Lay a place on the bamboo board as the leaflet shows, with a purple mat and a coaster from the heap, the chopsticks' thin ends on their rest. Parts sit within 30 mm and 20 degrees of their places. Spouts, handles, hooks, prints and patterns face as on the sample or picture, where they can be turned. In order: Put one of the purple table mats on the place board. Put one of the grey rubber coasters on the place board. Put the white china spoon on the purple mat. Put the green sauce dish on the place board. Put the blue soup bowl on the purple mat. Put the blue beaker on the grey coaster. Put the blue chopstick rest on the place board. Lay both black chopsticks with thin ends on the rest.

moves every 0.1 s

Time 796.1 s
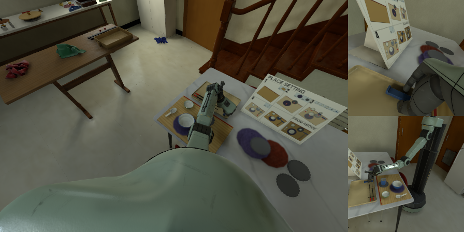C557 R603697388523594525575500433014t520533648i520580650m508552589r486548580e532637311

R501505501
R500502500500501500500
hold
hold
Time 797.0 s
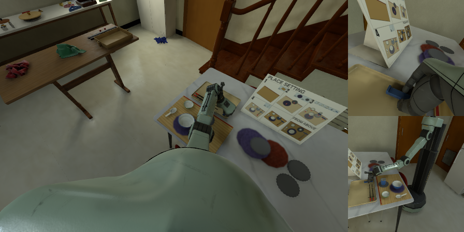C557 R603698388523594525574500433008t520536649i521574650m508552589r486548580e532636312

Rt500505500i500494500
Rt500502500i500499500
Rt500503498i501496498r500500499
Rt500507497i501492497m500500497r500500497
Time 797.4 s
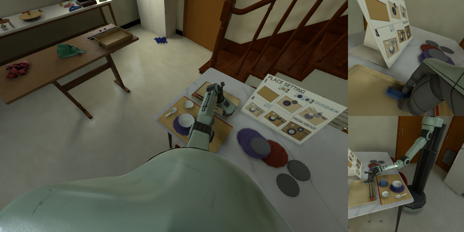C557 R603698388523594525574500433005t520538649i521572651m508552589r486548580e532636312

Rt501510497i502489496m500500496r500500496
R500499500
R499494500m500500496r500500496
R498489499m500500496
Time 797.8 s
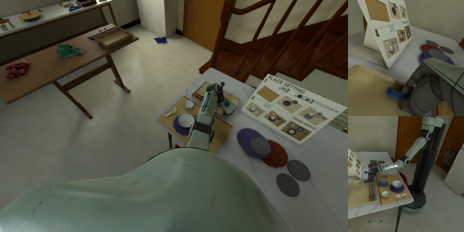C557 R603697388523594525574500433004t519538648i522570650m508553585r486548576e532636312

R498484497r500500497
R497482496m500500496r500501497
R496483494
R495486492m500500496r500501497
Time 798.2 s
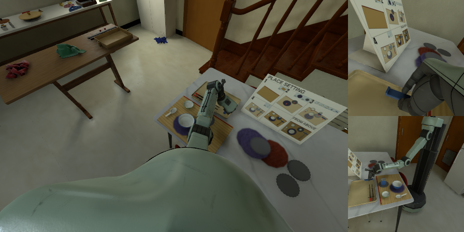C557 R601690386523594526574500433004t519538648i522570650m508553580r486549571e531639309

R497492494
R499497498i501492498m500500497r500501497
hold
Rt502510497m500501498r500501498
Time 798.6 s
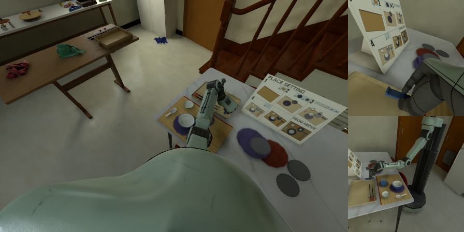C557 R600688384523594525574500433004t519538648i522571650m508553577r486550568e530640308

R500500500500499500500
R498500494500494500500
R495500487500487500500
R493501483500484500500
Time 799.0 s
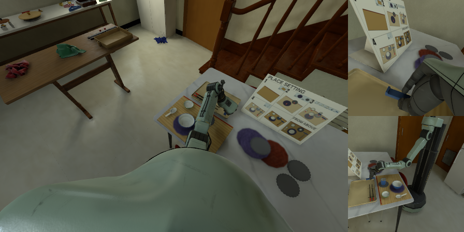C557 R599688382520594527580500441004t520539648i522571650m508554576r486551567e528645302

R493501483501483500500
R494501483501482500500
R494502483500482500500
R494502484500482500500
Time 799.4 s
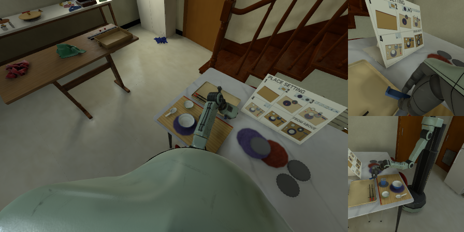C557 R596688374511594532594501465004t520539648i522571650m508554576r486551567e524655287

R494502484500482500500
R494502484500482500500
R494502484500482500500
R494501484501483500500
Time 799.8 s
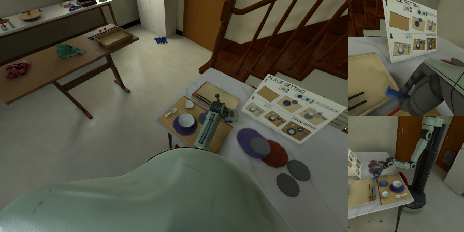C557 R593689368502594534600501493004t520539648i522571650m508554576r486551567e521661274

R494502484501483500500
R494502484500482500500
R494502484500482500500
R494502484500482500500
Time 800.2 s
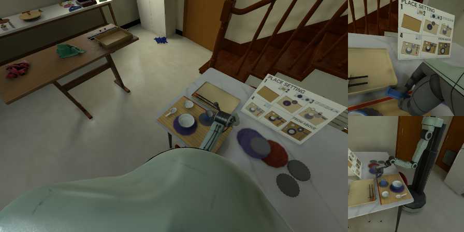C557 R589690360493594533598500520004t520539648i522571650m508554576r486551567e518664263

R494503485500482500500
R494503485500482500500
R494503485500482500500
R494504485500482501500
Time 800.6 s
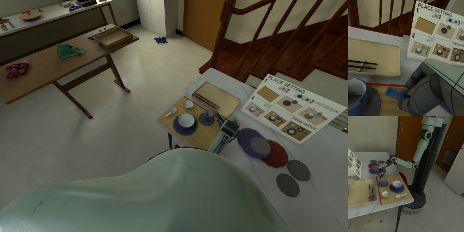C557 R586691353484594530589500547004t520539648i522571650m508554576r486551567e516665257

R494505485500483501500
R494507486500483500500
R495508488501483500500
R498509493501488500500
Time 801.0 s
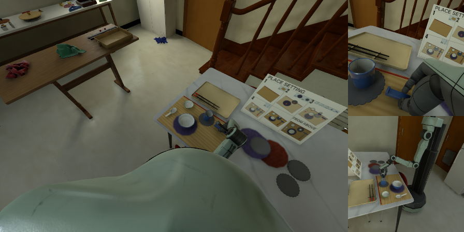C557 R583694347476594525573500568004t520539648i522571650m508554576r486551567e516665254

R499510497500495500500
hold
R500502500
hold
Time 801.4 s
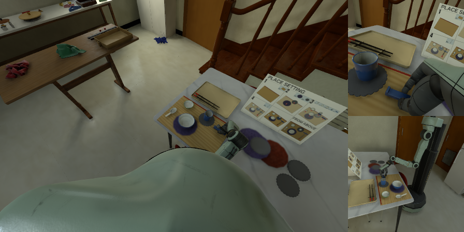C557 R583697346475594524570500572004t520539648i522571650m508554576r486551567e516665253

hold
Rt502508498i501492497r500501500
R500499500500499500500t501503499i500497499
Rt500499500i500501500r500499500
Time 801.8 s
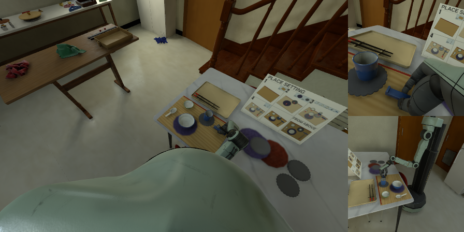C557 R583697346475594524569500572005t520538648i522571650m508554576r486552567e516665253

Rr500499500
R500500500500499500500i500501500
R500498500t500499500i500501500
R501488500499500499500t500498500i500502500
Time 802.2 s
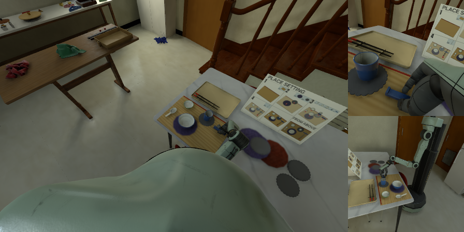C557 R583696346475594524569500573007t520537648i522573650m508554576r486550567e516665254

R501477500498500498500t500494500i499507500m500500502r500499502
R499468505496500496500t500491500i498510500m500497505r500499506
R496463512494499495500t500490500i498510499m500499509r500499506
R492466527493499493500t500494500m500499505r500499507
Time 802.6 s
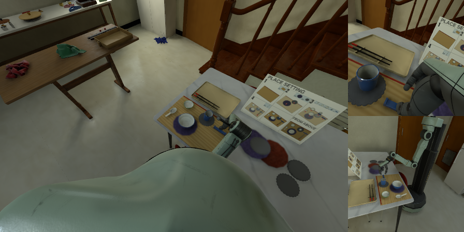C557 R582681350482597517568500573021t520528648i520583650m508552583r486549573e520664259

R488473540493500492500t500498500m500500503r500499507
R485482549492499492500i500501500m500500503
R484490552492499492500
R483494553493500492500m500500503
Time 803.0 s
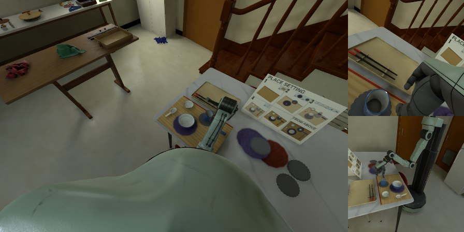C557 R576675371494600505568501573022t519527648i520585650m508552586r486548579e525659275

R483495552493500492500m500500503
R483496552493499492500
R483497552494499491500m500501502
R484497552494499491500m500501502
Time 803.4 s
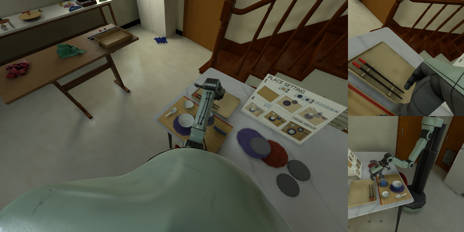C557 R570673394507600493567501574023t520527648i520585650m508552589r486548579e524651295

R484499550494499492500
R486503544494499493500
R488509538495500494500
R491514533496500494500
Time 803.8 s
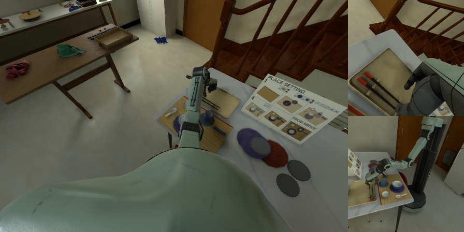C557 R564675413517597483567501574023t520527648i520585650m508552590r486548579e521638313

R494522524496499494500
R496529516496499495500
R499531508497499496500
R501529502498499497500
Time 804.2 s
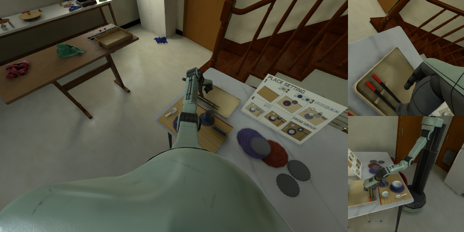C557 R563686419524594477567501575023t520527648i520585650m508552590r486548579e518629322

R501518498500500498500
hold
R501501499
hold
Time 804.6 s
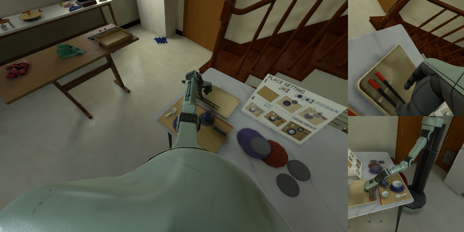C557 R563689419525594477567500575023t520527648i520585650m508552590r486548579e518630322

R501502500
R503507498
R504512496
R504514496
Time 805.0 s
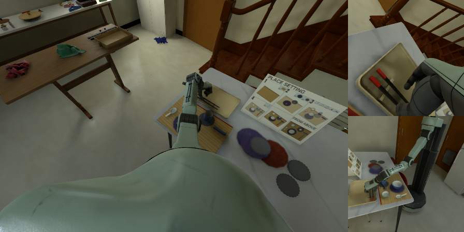C557 R564693418525594477567500575023t520527648i520585650m508552590r486548579e518630321

R504512497
R503510497
R502508498
R501504499
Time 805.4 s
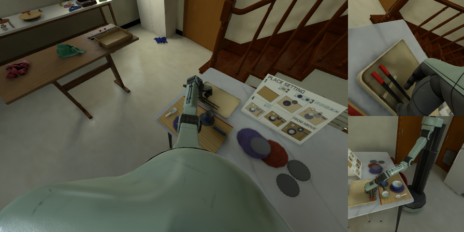C557 R565697417525594477567500575023t520527648i520585650m508552590r486548579e519631320

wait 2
Rt500503500i500498500
Rt500504500i500497500
hold
Rt500503500i500497500
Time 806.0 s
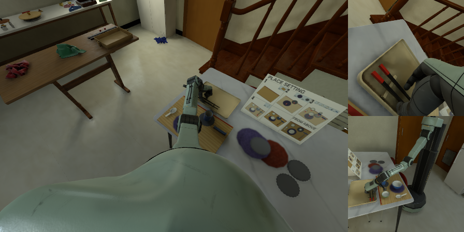C557 R565697417525594477567500575018t520530648i520583650m508552590r486548579e519631320

Rt500503500i500497500
Ri500497500
Rt500503500i500497500
Rt499503500i500497500
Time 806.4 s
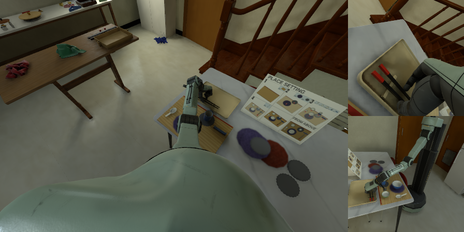C557 R565697417525594477567500575014t520533648i520580650m508552590r486548579e519631320

Ri500497500
Rt500503500i501496500
Rt500503500
Rt500503500i500496500
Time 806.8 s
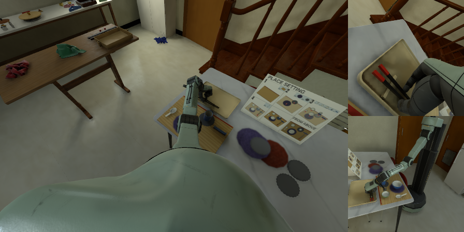C557 R565697417525594477567500575008t519536648i521576650m508553590r486548579e519631320

Rt500503500i500497500
Rt500503500i500497500
Rt500503500i500496500
Rt500503500
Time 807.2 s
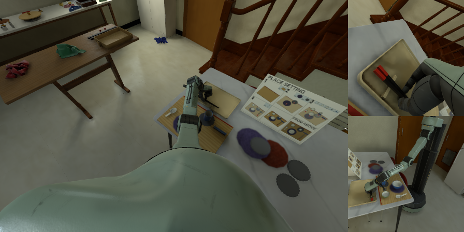C557 R565697417525594477567500575003t519540648i521572650m508553590r486548579e519631320

Rt500503500i500496500
Rt500503500i501496500
Rt500499500i500499500
Rt500503499i500497499m500500499
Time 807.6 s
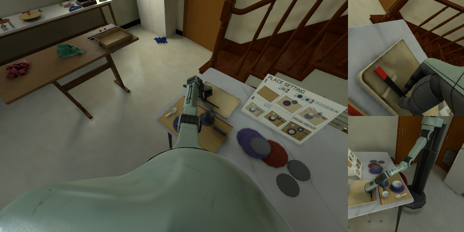C557 R565697417525594477567500575001t519541649i522570650m508553590r486548579e519631320

Rt501507498i501494498m500499496r500500497
Rt501510497i501492497r500500496
Ri501492497m500500496
Rt501509497i502491497m500500496r500500497
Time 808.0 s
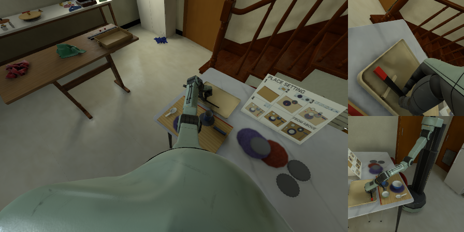C557 R565697417525594477567500575000t520543648i522569650m508552585r487548575e519631320

Rm500500496r500500497
Rt501509498m500500496r500500497
Ri501491497m500500496r500501497
Rm500500496r500501497
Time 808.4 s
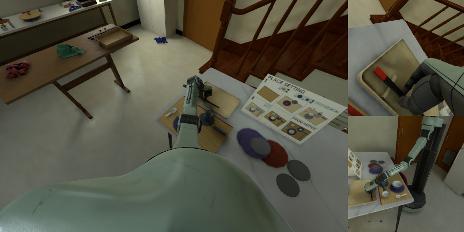C557 R565697417525594477567500575000t520543648i522569650m508552580r486549572e519631320

Rm500500496r500501497
Rm500501497r500501497
Rm500501498
Rt501509497m500502498r500501498
Rm500501499r500502499
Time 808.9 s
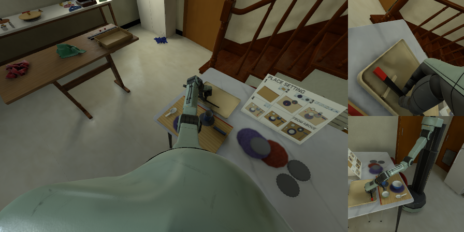C557 R565697417525594477567500575000t520543648i522569650m508554576r486550568e519631320

hold
hold
hold
hold
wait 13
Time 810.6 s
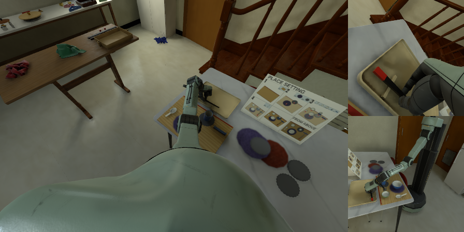C557 R565697417525594477567500575000t520543648i522569650m508554576r486552567e519631320

R500497500t502509497
R499492501
R498487502
R497483503
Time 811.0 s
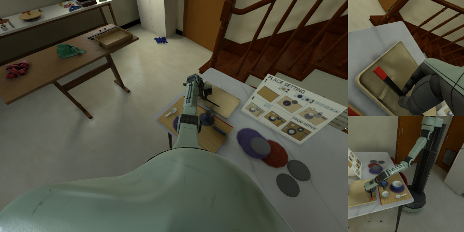C557 R565693417525594478567500575000t520543648i522569650m508554576r486552567e519631320

R497482500
R497484497
R498489495
hold
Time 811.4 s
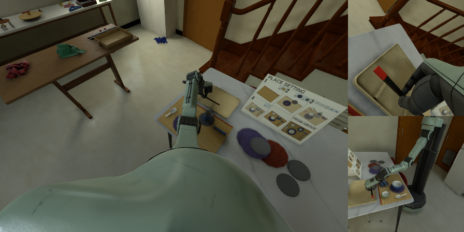C557 R564687416525594478567500575000t520543648i522569650m508554576r486552567e518633319

hold
hold
hold
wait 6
Rt501509498
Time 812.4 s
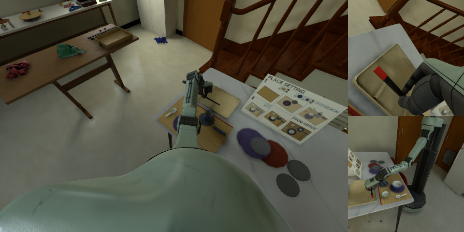C557 R564687416525594477567500575000t520543648i522569650m508554576r486552567e518633319

hold
hold
Rt501509497
hold
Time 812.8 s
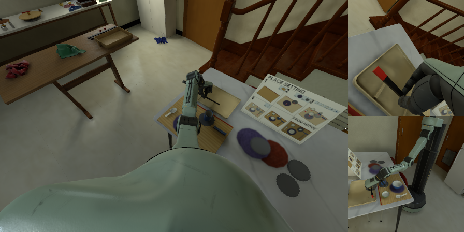C557 R564687416525594477567500575000t520543648i522569650m508554576r486552567e518633319

hold
R500486496500494500500
R499473492500489499500
R500475482500487499500
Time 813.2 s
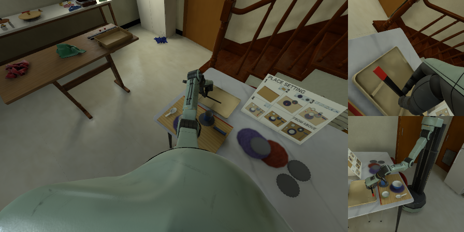C557 R564681415528594480560499580000t520543648i522569650m508554576r486552568e518636315

R500484475500487500500
R501490471499487500500
R501493466499486500500
R501496461500485500500
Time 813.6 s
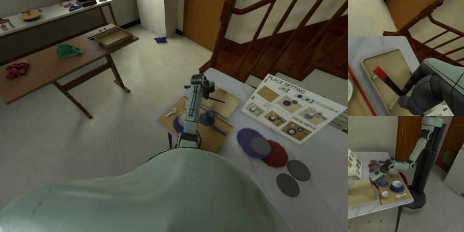C557 R564676402532594486542499591000t520543648i522569650m508554576r486552568e518648301

R501499457500484499500
R501500454499483499500
R501501454499482500500
R501502455499482500500
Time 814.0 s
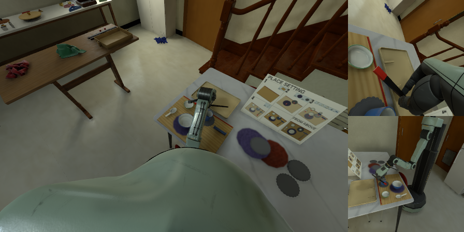C557 R564675383536593496516498599000t520543648i522569650m508554576r486552568e518658282

R501502454499482499500
R501502454499482499500
R501502454499482500500
R502502454499482500500
